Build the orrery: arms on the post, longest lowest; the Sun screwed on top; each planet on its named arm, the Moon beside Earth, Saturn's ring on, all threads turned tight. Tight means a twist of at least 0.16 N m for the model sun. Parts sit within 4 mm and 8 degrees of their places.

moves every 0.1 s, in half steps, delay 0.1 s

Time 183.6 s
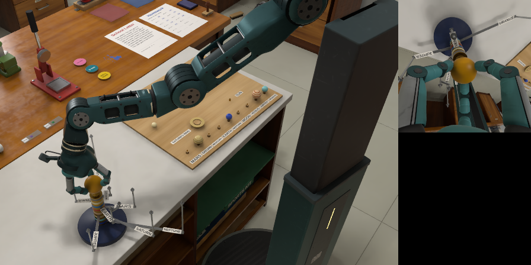C543 R426740452518597517567475570044t500468652i525515652m474515652e491672472

R500502503503530503500i486486493m514487493
Ri486486493m514487493
R501502502501500502500i486486493m514487493
Ri486486493m514487493
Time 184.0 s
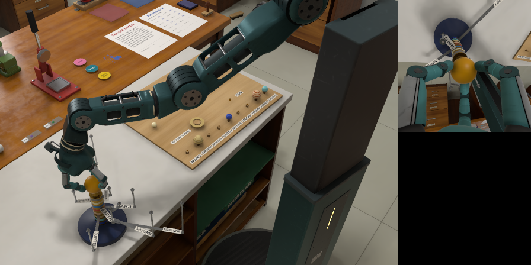C543 R426740452521597512583475550044t500469652i525514652m474515652e491673472

R501502502500500500500i486486493m514487493
Rt500511497i491491496m509491496
Rt500503499i498498499m502498499
R501502502500494500500t500499500i501500500m499500500
R500502500500482500500t500499500i501501500m499501500
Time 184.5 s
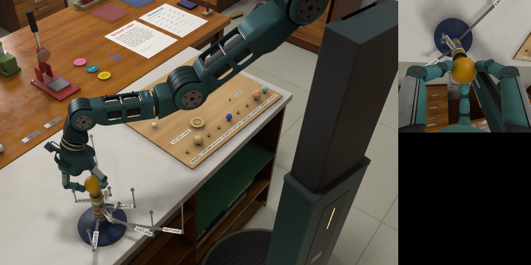C543 R426739452521597512583476550045t500468653i526515652m474515652e492673472

R500502500500466500500t500498500i501501500m499501500
R502502499500444500500t500498500i502501500m498501500
R502500499500424500500t500496500i505503500m495503500
R502498499500408500500t500496499
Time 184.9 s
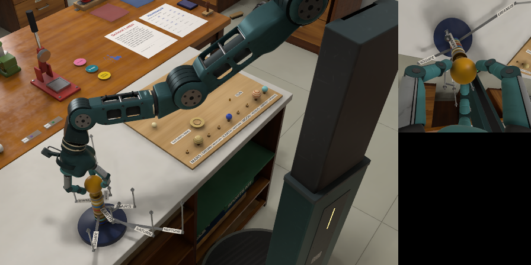C543 R426740452518597517568475569050t500465653i528516652m472516652e491673472

R503498500500400500500t500498499
R503498500500396500500t500500499
R503498500500394500500t500501500
R503500500499392498500
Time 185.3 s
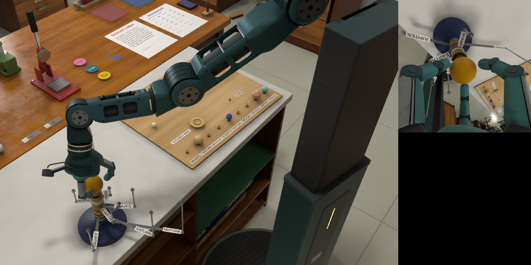C543 R426740452502597525505475597059t500462652i532518652m468519652e489670472

R503500500499394498500t500500501
R501498502500394500500
R501498502500394500500
R501500502499394498500
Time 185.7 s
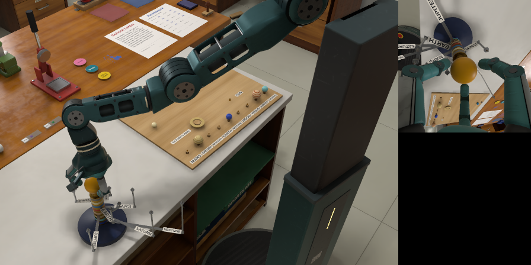C543 R426740452483597519434475571059t500462652i532519652m467519652e487666471

R503500503499394498500
R501498504500394500500
R500498503500394500500
R498498501500394500500
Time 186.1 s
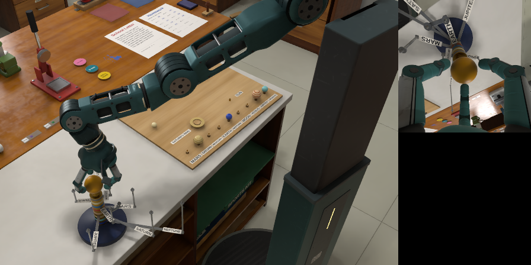C543 R426740452476597501403476503059t500462653i532519652m467519652e485662470

R501500502500394500500
R501502502500394500500
R498500501500394500500
R496498501500394500500
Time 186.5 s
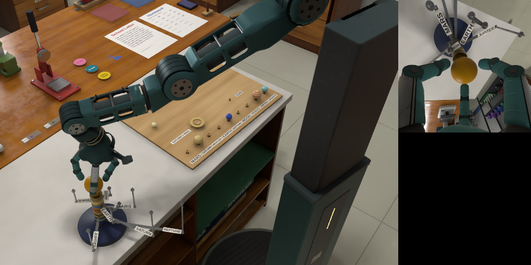C543 R426740452482597483430475433059t500462653i532519652m467519652e485663469

R498500501500394500500
R499500498500394500500
R499500498500394500500
R497500500500394500500
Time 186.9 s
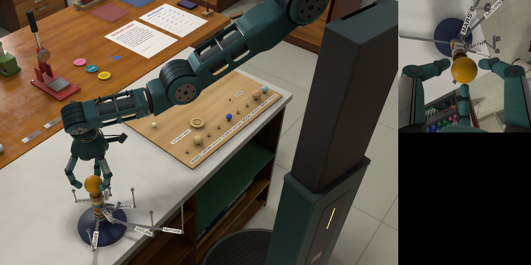C543 R426740452500597475498475403059t500462653i532519652m467519652e488667469

R496500498500396500500
R499500498500396500500
R500500497500394500500
R499500498500394500500
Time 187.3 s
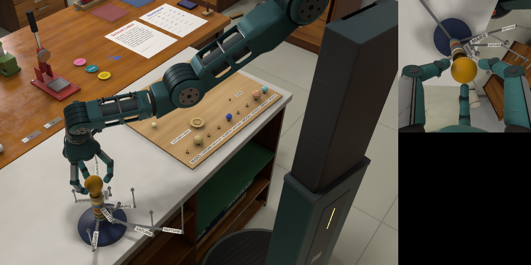C543 R426740452518597482567475430059t500462653i532519652m467519652e490670470

R499500498500400500500
R499500498497418500500
R499500498497442500500
R500500500500470500500
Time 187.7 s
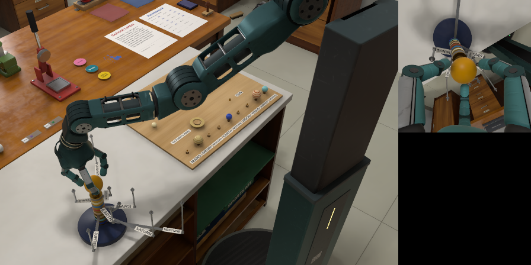C543 R426740452525597498596474492059t500462653i532519652m467519652e491672471

hold
hold
Rt500501500
R501500502500500500500t500505500i497498501m505497501
Rt500505500m508495501
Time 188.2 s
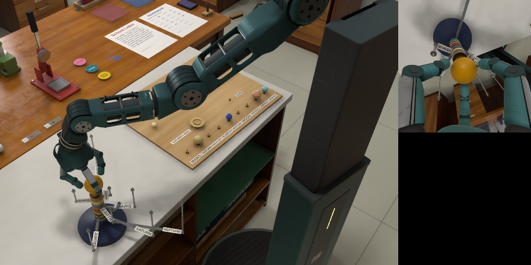C543 R426740452525597502597474505059t500462653i532519652m467519652e491672471

Rt500505500i496498500m504498500
Rt500501500i495497500m504497500
Rt500501499i497499499m502499499
Rt500507498i492496498m510494497
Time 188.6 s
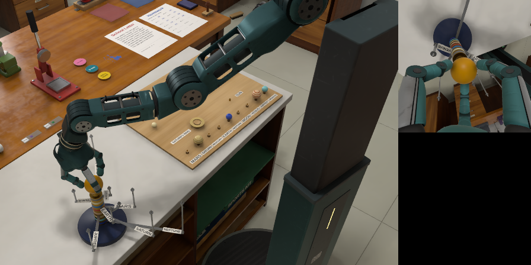C543 R426740452525597502597475505049t500466653i528516653m472516653e491672471

Rt500514496i486492494m517490493
Rt500517494i482490492m521488491
R501500502500514500500
R500500503500534500500
R500500503500560500500
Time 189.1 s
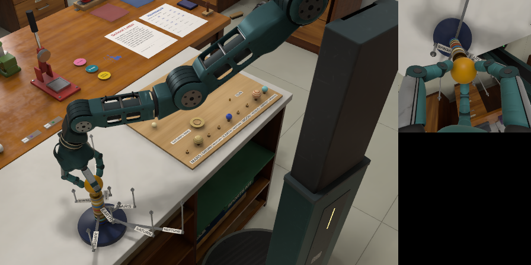C543 R426740452525597501597475501044t500468652i525514652m474515652e491672471

R503500503500586500500
R503500503500600500500
R503502503500602500500
R503502503500604500500
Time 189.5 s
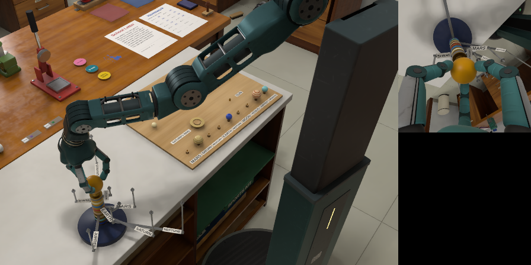C543 R426740452522597486582474448044t500468652i525514651m474515652e491671471

R504500502502604499500
R504502502502604499500
R503502500500602500500
R504500499500602500500
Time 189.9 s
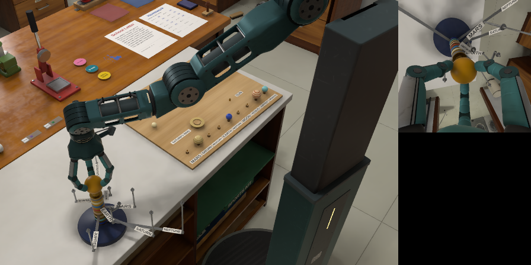C543 R426740452506597475522474406044t500468652i525515651m474515652e489669470

R504502499500604500500
R502502499499604498500
R502502499499604498500
R502502499499604498500
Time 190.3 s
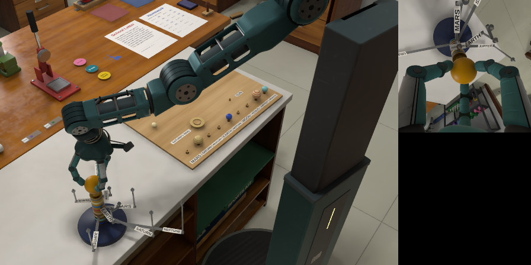C543 R427740452486597478450474417044t500468652i525514651m474515652e487666470

R502502499500604500500
R500502497500604500500
R500502497499604498500
R499502498497604500500
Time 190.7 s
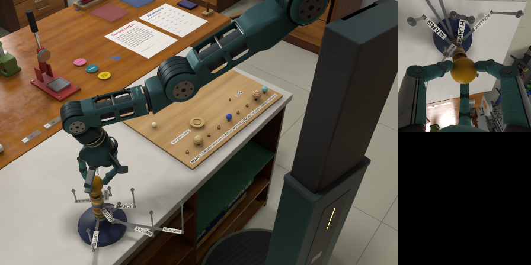C543 R427740452475597494407474475044t500468652i525514651m474515652e486664470

R499502498497604500500
R499502498498604501500
R497502500498604501500
R497502500498604501500
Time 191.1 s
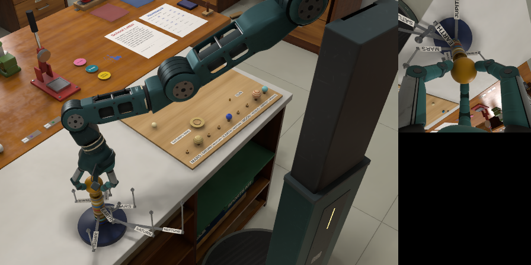C543 R427740452478597513416474547044t500468652i525515651m475515652e487666471

R496502501498604501500
R496502501498604501500m519488491
R496502501498606501500
R497502503498606501500i485491494m519488491
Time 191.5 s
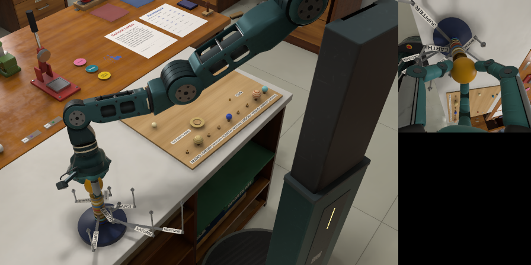C543 R426740452493597525472474593044t500468652i525514651m475515652e488668472

R497502503498604501500m519488491
R498502504500604503500m518488491
R498502504500604503500i485490494m518488491
R498502504500590503500m518488491
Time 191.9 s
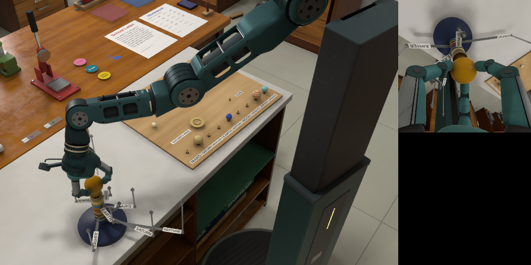C543 R426740452512597522545475585044t500468652i525514651m475515652e490671472

R498502504501570502500m518488491
R500502503501544502500m518488491
Rm518487491
Rm518487491
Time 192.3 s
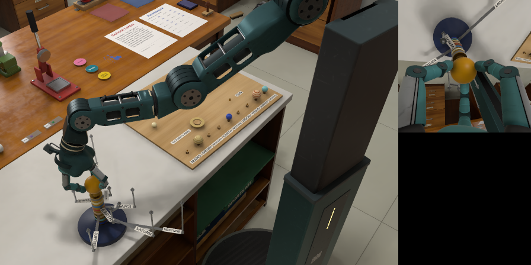C543 R426740452522597513582475551044t500468652i525514652m475515652e491672472

Rm518487491
Rt500514495i486491494m517488492
Rt500507498i494496498m508495497
Rt500499500i500500501m500500501
R501502502500490500500i501501500m499500500
R501502502497476500500t500499500i501501500m499501500
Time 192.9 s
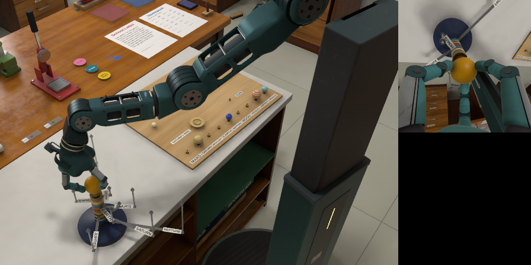C543 R426740452521597513583475550046t500467652i526515652m474515653e491673472

R500502500497456500500t500498500i502501500m499501500
R502502499497434500500t500497500i503502500m497502500
R502500499497416500500t500496500i505503500m494503499
R502498499496402498500
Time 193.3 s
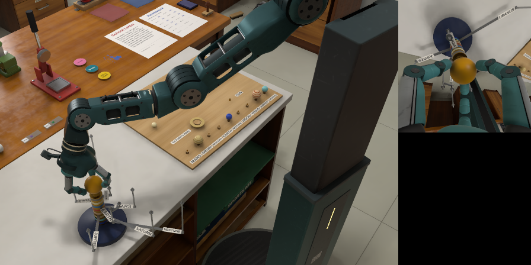C543 R426740452517597518563475573051t500464652i528516652m472516653e491672473

R502498499496396498500t500499500m497502500
R500500500496396498500t500501500
R501500502497408497500
R500500500497426497500
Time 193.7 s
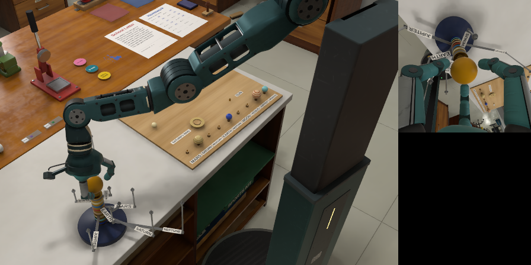C543 R426740452502597523496477597059t500461652i532518652m467519653e487667473

R503498500499438498500i501500500
R504496502499460498500
R504500502500484500500
hold
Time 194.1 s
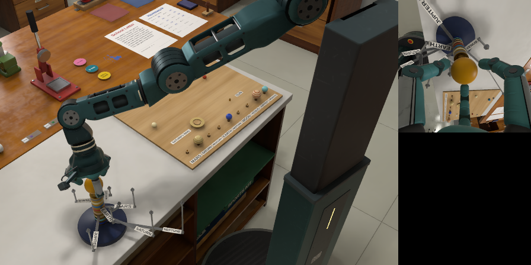C543 R427740452494598521453479586059t500462652i532519652m467519653e482658471

R501500502500500500500
hold
hold
hold
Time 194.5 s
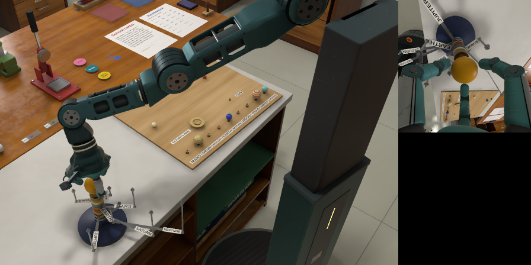C543 R427740452493598521452479585059t500462652i533519652m467519653e483659471

R500500500500496500500
R501498502501484502500
R503498500501468504500
R503500500501448507500
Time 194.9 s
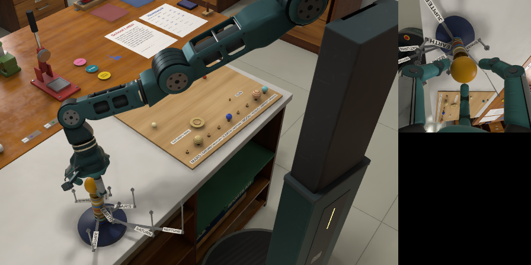C543 R427740452491597521445478580059t500462652i533519652m467519653e483660471

R503498500499430508500
R504498502498416504500
R503500503500408500500
R500500503500404500500
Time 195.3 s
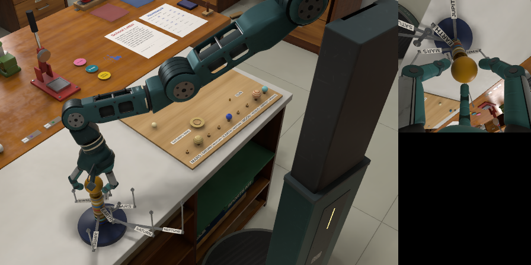C543 R427740452477597510412475540059t500462652i533519652m467519653e487666471

R498500501500402500500
R498500501500402500500
R498498501500402500500
R498498501500402500500
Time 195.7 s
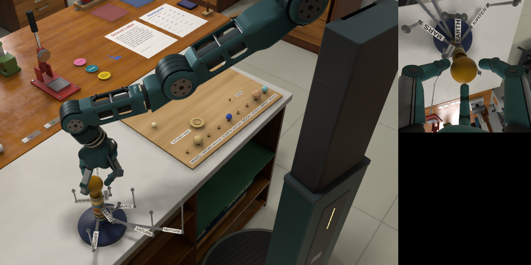C543 R426740452476597493408475471059t500462652i533519652m467519653e485663470

R498500501500402500500
R500500500502402499500
R500500500503402500500
R500502500505404503500
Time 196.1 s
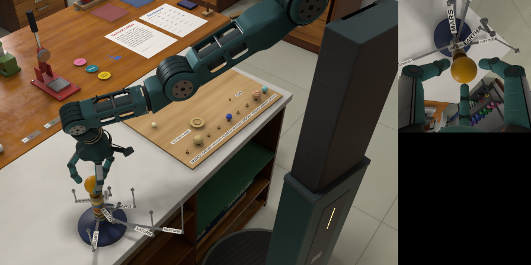C543 R426740452487597479451475417059t500462652i533519652m467519653e486664469

R500502500508404506500
R499502498506404508500
R500502500505404509500
R500502500503404510500
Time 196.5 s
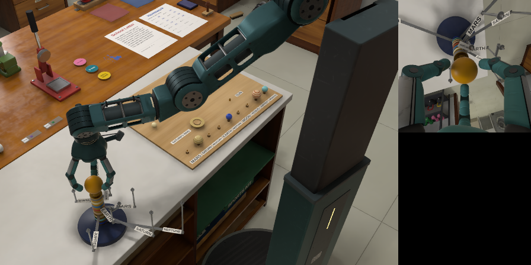C543 R426740452499598478519479404059t500462652i533519652m467519653e491671469

R500502500502402512500
R500504500499404511500
R501504502498404513500
R500502503496404511500
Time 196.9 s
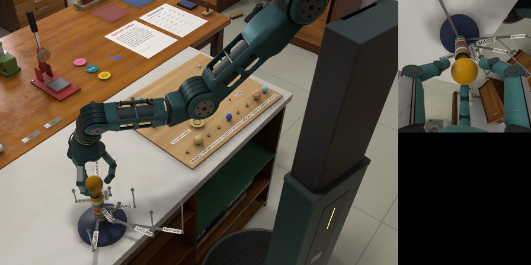C543 R426741452506598481579484441059t500462652i533519652m467519653e499681472

R498502501495408510500
R498502501494424508500
R498502501494446505500
R498502501497474503500
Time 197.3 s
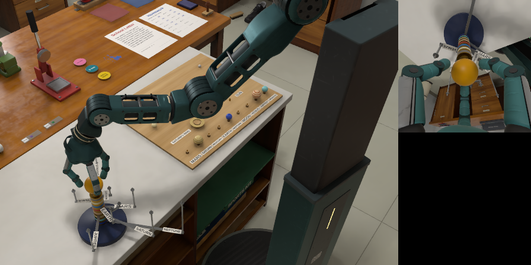C543 R426741452511598482599489499059t500462652i533519652m467519653e502685477

R501500502
hold
hold
hold
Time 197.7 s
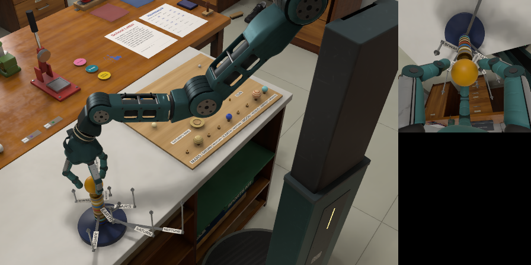C543 R426741452511598482599490506059t500462652i533519652m467519653e502685479

Rt500501500m501499500
Rt500505500i495497500m505497500
Ri492495500
Rt500505500i496498500m505497500
Rt500505500i496498500m505497500
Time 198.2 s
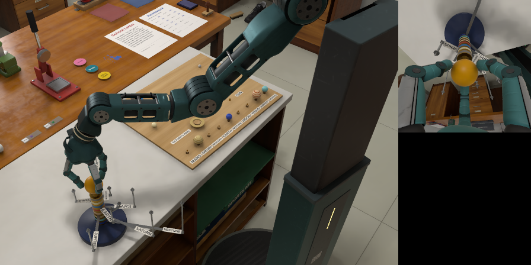C543 R426741452511598482599490505050t500466652i528516652m471517653e502685479

Rt500502499m503498499
R500500500t500507497i490494496m510494496
Rt500513495i483490492m517490492
Rt500515495i480489491m520489491
R500500500500510500500
R500500500500526500500
R503500500500548500500
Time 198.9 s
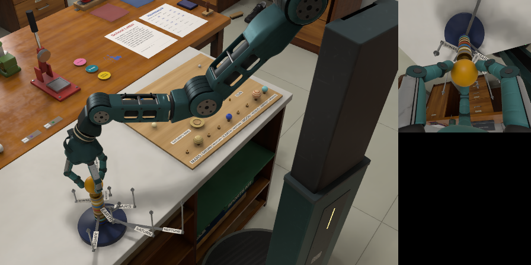C543 R426741452511598482599490503046t500469652i526515652m473516652e502685478

R503500500502570499500
R503502500502582499500
R503500500500584500500
R504500499500584500500
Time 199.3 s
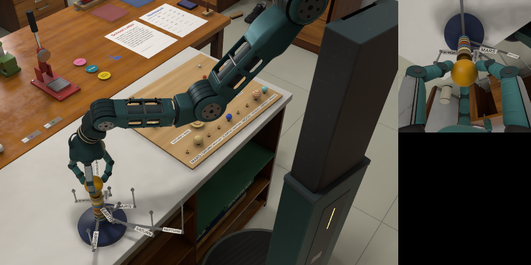C543 R426741452502598480590489457046t500469652i526515652m473516652e504687476

R502500499500584500500
R502500499500570500500
R502500499500554500500
R500500500500542500500
